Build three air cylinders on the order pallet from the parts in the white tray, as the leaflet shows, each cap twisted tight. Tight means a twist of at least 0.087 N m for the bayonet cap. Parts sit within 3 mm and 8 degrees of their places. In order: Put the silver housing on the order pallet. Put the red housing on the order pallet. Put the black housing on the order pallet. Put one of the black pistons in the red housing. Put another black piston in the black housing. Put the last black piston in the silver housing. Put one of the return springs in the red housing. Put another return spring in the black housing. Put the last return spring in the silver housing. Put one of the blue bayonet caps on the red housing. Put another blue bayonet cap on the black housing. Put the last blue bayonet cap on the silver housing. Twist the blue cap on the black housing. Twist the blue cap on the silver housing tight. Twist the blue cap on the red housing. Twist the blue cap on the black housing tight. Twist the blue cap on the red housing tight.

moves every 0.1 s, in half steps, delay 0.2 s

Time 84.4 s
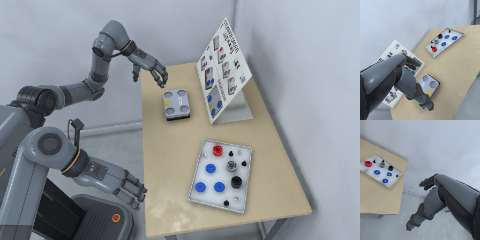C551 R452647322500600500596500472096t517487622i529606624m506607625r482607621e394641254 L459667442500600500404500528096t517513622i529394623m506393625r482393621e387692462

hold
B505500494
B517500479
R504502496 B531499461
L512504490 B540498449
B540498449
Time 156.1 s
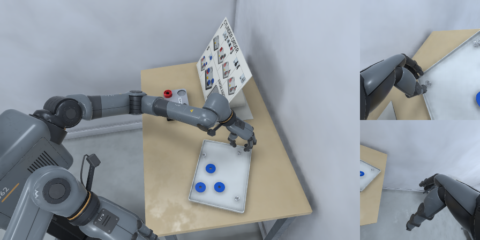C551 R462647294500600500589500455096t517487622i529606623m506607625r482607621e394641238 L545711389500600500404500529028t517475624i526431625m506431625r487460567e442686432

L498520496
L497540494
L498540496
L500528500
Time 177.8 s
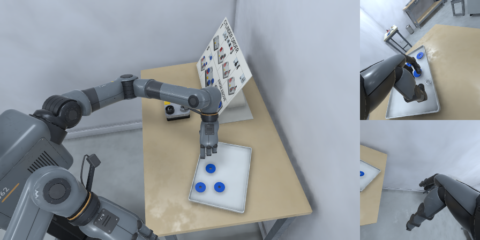C551 R463647294500600500589500455096t517487622i529606623m506607625r482607621e394641238 L511714387499600500503500600015t518476607i526432609m506456573r487460565e435676446

hold
hold
L496518499
L490536499
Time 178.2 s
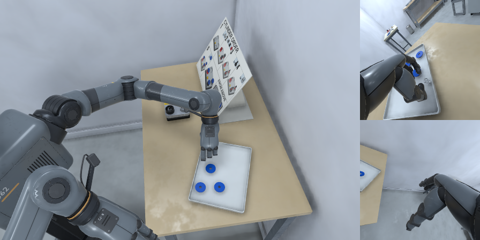C551 R462647294500600500589500455096t517487622i529606623m506607625r482607621e394641238 L511716387500600500503500600015t518475607i526432609m506456574r487460567e435677445

L492536500
L497526500e496502502
L499514499
L500504500
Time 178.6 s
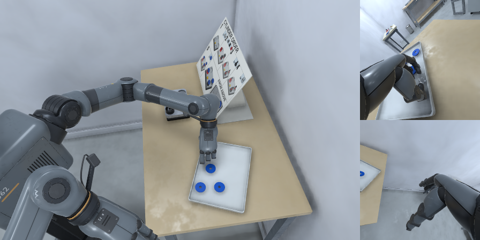C551 R462647294500600500589500455096t517487622i529606623m506607625r482607621e394641238 L510722386500600499503501600015t518475607i526432609m506456574r487460567e433680445

hold
Lt500498500i500502500
Lt500495500i500504500
Li500505500
Li500504500
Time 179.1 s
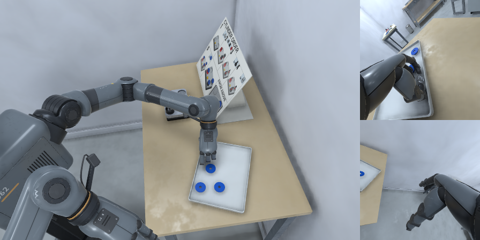C551 R462647294500600500589500455096t517487622i529606623m506607625r482607621e394641238 L510724387500600500503500600013t518474607i526433609m506456574r487460567e433679445

Li500504500
Lt500499500i500504500
Lt500498500i500504500
Lt500498500i500505500
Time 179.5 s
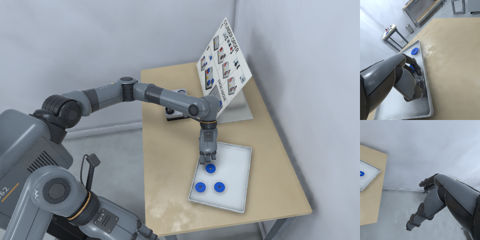C551 R462647294500600500589500455096t517487622i529606623m506607625r482607621e394641238 L510724386500600500503500600006t518470607i525438609m506456574r487460567e433679445

Lt500497500i500505500
Lt500500499i500500499
Lt500499499i500500499m500500498r500500498
L500502500t500497499i500502499m500500497r500500497
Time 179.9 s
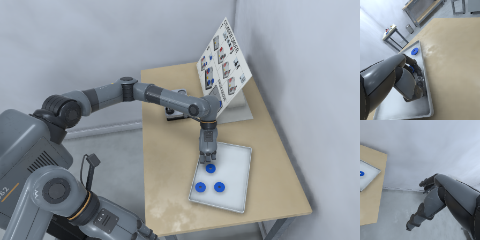C551 R462647294500600500589500455096t517487622i529606623m506607625r482607621e394641238 L510724386500600500503500600003t517469608i525442609m506456574r487460567e433679445

Lm500500497r500500497
Lm500500497r500500497
hold
Lm500500498r500499498
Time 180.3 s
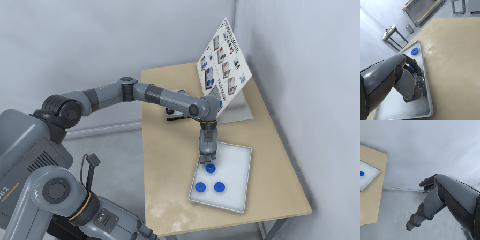C551 R462647294500600500589500455096t517487622i529606623m506607625r482607621e394641238 L510724386500600500503500600003t517468607i525442609m506456571r487460564e433679445

L500502500
hold
hold
L500474500
L499448501
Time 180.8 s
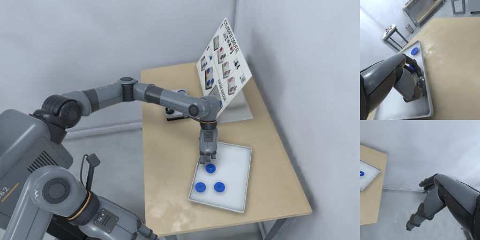C551 R462647294500600500589500455096t517487622i529606623m506607625r482607621e394641238 L510724386500600500503500600003t517468607i525442609m506456569r487459562e433679445

L495432512
L490432529
L481448556
L475468578
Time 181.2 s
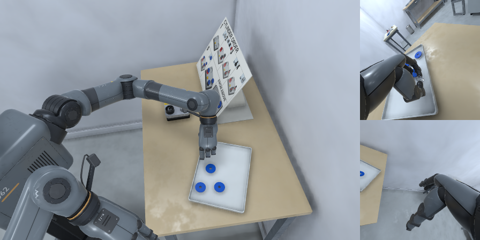C551 R462647294500600500589500455096t517487622i529606623m506607625r482607621e394641238 L510713388500600500503500600003t517468608i525442609m506456569r487459562e433675448

L473486592
L470496598
L469500599
L469502599
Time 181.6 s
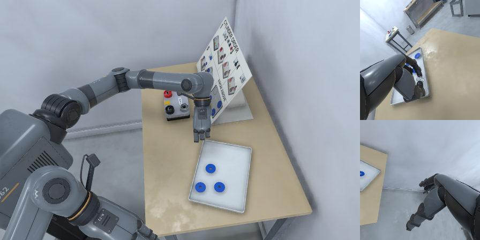C551 R462647294500600500590500455096t517487622i529606623m506607625r482607621e394641238 L505706403500600499503501600003t517468608i525442609m506456569r487459562e426672453

L469502599501502501500
L470502600
L472504596
L474506587
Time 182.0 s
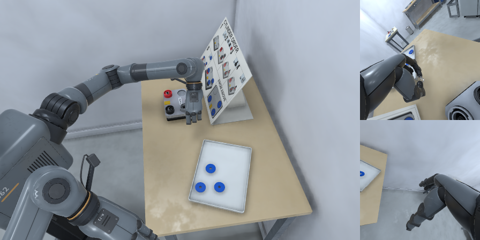C551 R462647294500600500589500455096t517487622i529606623m506607625r482607621e394641238 L498706424500600499503501600003t517468608i525442609m506456569r487459562e416672458

L479506567
L485506546
L491504524
L498502509
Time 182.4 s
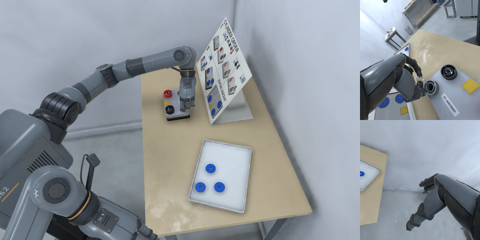C551 R462647295500600500590500455096t517487622i529606623m506607625r482607621e394641238 L492707443500600499503501600003t517468608i525442609m506456569r487459562e411672460

hold
hold
L501510499e499496501
L501518499
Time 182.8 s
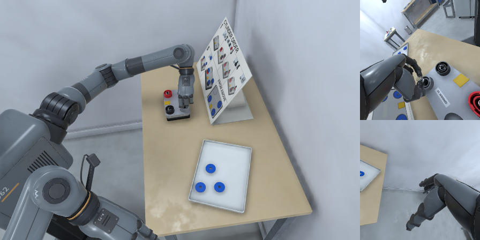C551 R462647294500600500589500455096t517487622i529606623m506607625r482607621e394641238 L491707446500600500503500600003t517468608i525442609m506456569r487459562e410672460

L500518500
L500514500
L500512500
L499510499
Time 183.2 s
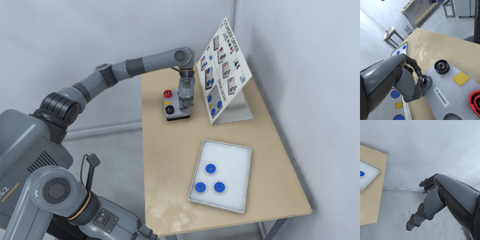C551 R462647294500600500589500455096t517487622i529606623m506607625r482607621e394641238 L491711446500600500503500600003t517468608i525442609m506456569r487459562e410672460

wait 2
L500500500
hold
Lt501498499
Lt500499500i500501500
Lt500501500i500499500
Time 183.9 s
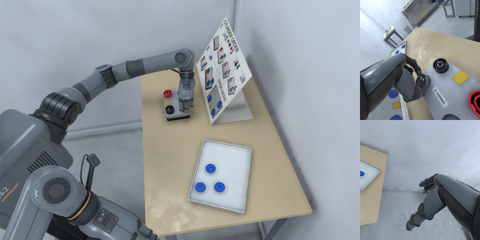C551 R462647294500600500589500455096t517487622i529606623m506607625r482607621e394641238 L491713446500600500503500600003t517468608i525442609m506456569r487459562e410673460

Lt500502500
Lt500502500i500498500
Lt500503500i500497500
Lt500504500i500494500m500500501r500500501
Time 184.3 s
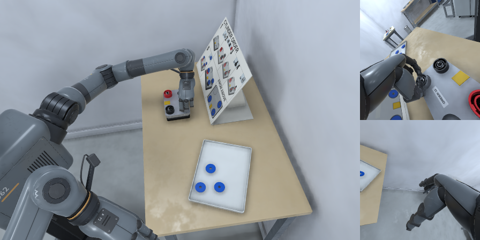C551 R462647294500600500589500455096t517487622i529606623m506607625r482607621e394641238 L491713446500600500503500600005t517470608i525441609m506456569r487459562e410673460

Lt500502500m500500503r500501503
Lm500500504r500501504
Lm500500504
L501496499t500502500i500497500r500500502
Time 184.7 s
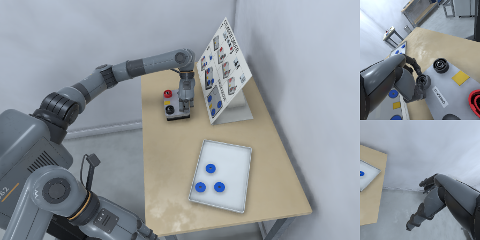C551 R462647294500600500589500455096t517487622i529606623m506607625r482607621e394641238 L491713446500600500503500600011t517473608i526436609m506456570r487459563e410673460

L505484488t500508501i501492500
L509472473t500511501i501488500m500500501r500500501
L517478440t500510501
L529490410t500505500
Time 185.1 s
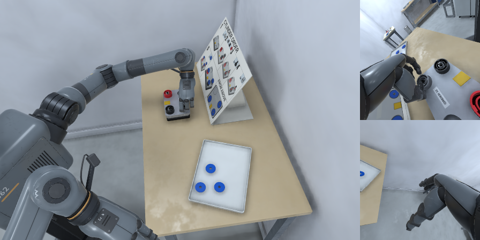C551 R462647295500600500589500455096t517487622i529606623m506607625r482607621e394641238 L492711445500600500503500600015t517475608i526432609m506456574r487460566e410673460

L534498398
L535500397e538496486
L534500395
L534498395
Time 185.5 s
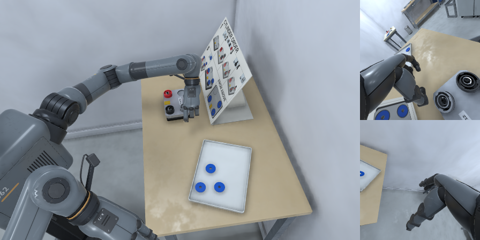C551 R462647294500600500589500455096t517487622i529606623m506607625r482607621e394641238 L497708428499600500504500600029t517484608i527422609m506456575r487460567e416673458

L534498395
L534500395
L534500395
L534500395
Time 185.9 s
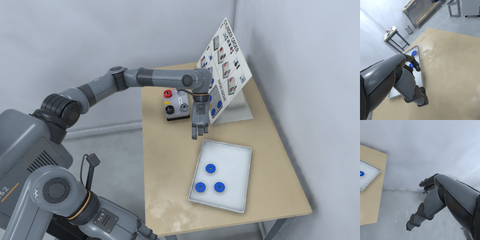C551 R462647294500600500589500455096t517487622i529606623m506607625r482607621e394641238 L505708405499600501504499600029t517484608i527422609m506456575r487460567e426672453

L534500395
L535500397
L535502397
L534504398
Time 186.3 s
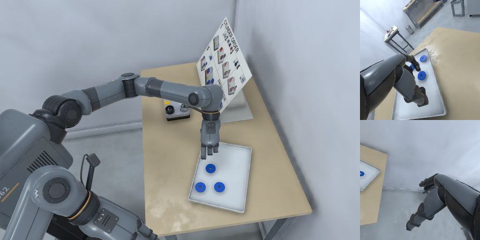C551 R462647294500600500589500455096t517487622i529606623m506607625r482607621e394641238 L513708382499600500504500600029t517484608i527422609m506456575r487460567e439674443

L530512405
L528522417
L519532441
L510534468
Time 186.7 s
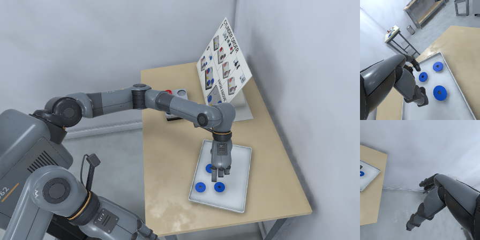C551 R462647294500600500589500455096t517487622i529606623m506607625r482607621e394641238 L520710361499600500504500600029t517484608i527422609m506456575r487460567e450677429

L504522487
L501508499
hold
hold
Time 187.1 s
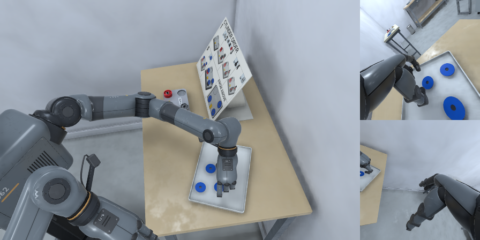C551 R462647294500600500589500455096t517487622i529606623m506607625r482607621e394641238 L523716352500600500504500600029t517484608i527422609m506456575r487460567e453679422

L496520499
L494538500
L497538500
L499526501
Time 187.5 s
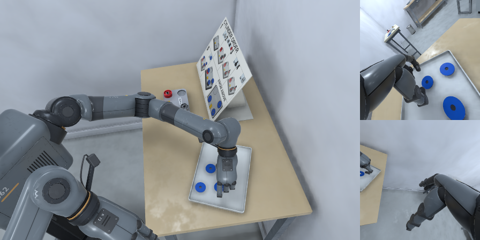C551 R462647294500600500589500455096t517487622i529606623m506607625r482607621e394641238 L523719352500600500503500600029t517484608i527422609m506456575r487460567e452681422

L497514500
hold
L500500500
Lt501497499i500502500
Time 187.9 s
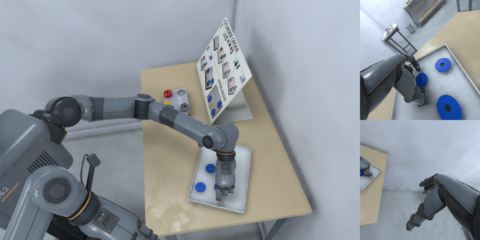C551 R462647294500600500589500455096t517487622i529606623m506607625r482607621e394641238 L522724352500600500503500600029t517484608i527422609m506456575r487460567e451682422

Lt501495499i500504500
Li499505500
Lt500496500i500505500
Li500505500
Li500505500
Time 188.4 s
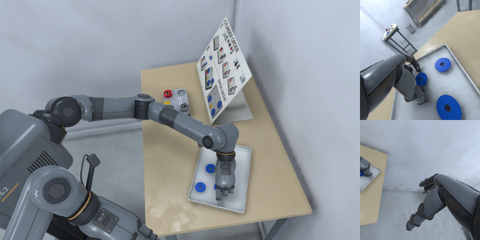C551 R462647294500600500589500455096t517487622i529606623m506607625r482607621e394641238 L522724352500600500503500600022t518480608i526427609m506456575r487460567e451682422

Lt500502500i500501500
Lt500499499i500502498m500500498r500500499
Li500503498m500500497r500500497
L500500500t501496499i500504499m500500497
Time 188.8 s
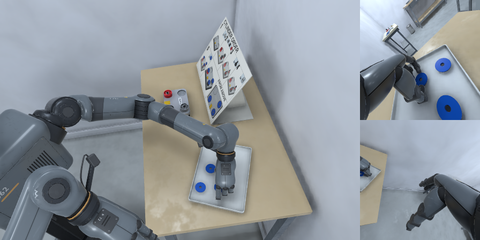C551 R462647294500600500589500455096t517487622i529606623m506607625r482607621e394641238 L522724352500600500503500600021t517480608i526430609m506456575r487460567e451682422

Lm500500497r500500497
Lm500500497r500500497
Lm500500497r500500497
L500498500t500497499m500500497r500500497
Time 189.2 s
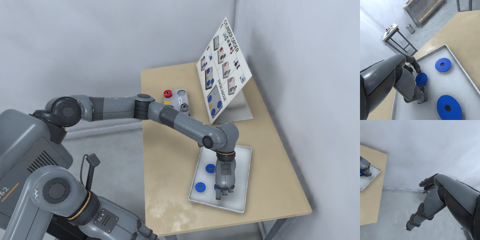C551 R462647294500600500589500455096t517487622i529606623m506607625r482607621e394641238 L522723352500600500503500600020t517479608i526430609m506456571r487460563e451682422

L500474500
L497448503500498500500i500504499m500500497r500499498
L491434519500496500500
L483436542500492500500
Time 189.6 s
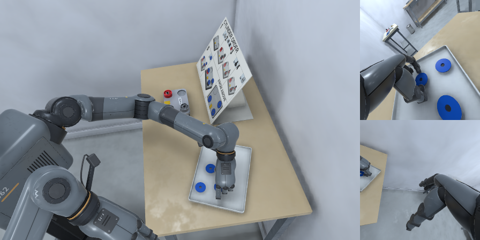C551 R462647294500600500589500455096t517487622i529606623m506607625r482607621e394641238 L522721352500600500503500600019t517478608i526430609m506456568r487460560e452681422

L475454566500488500500e469478566
L465476585500484500500
L462490595500482500500
L460498597499482501500
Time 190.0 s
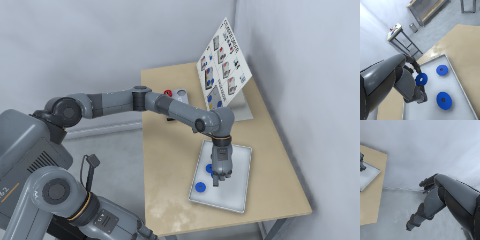C551 R462647294500600500589500455096t517487622i529606623m506607625r482607621e394641238 L519709361500600500497500600019t517478608i526430609m506456565r487459559e448677431

L460500599500482503500
L460502599501482501500
L460502599501482501500
L460502599500482503500
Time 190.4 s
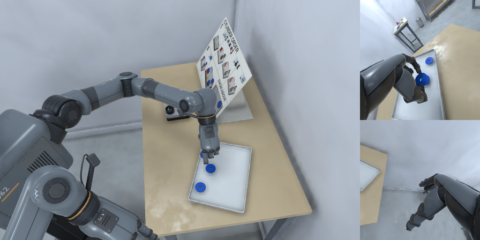C551 R462647294500600500590500455096t517487622i529606623m506607625r482607621e394641238 L510707382501600500483500599019t517478608i526430609m506456565r487459559e433674448

L462502601499480501500
L462502601500480500500
L461502602501482501500
L461502602500482503500
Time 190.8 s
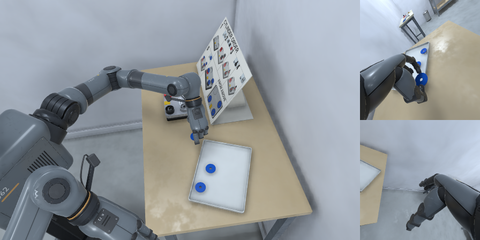C551 R462647294500600500589500455096t517487622i529606623m506607625r482607621e394641238 L501707403501600499469501595019t517478608i526430609m506456565r487459559e415674458

L462502601500480503500
L461502602501480501500
L461502602501480501500
L459502601501482501500
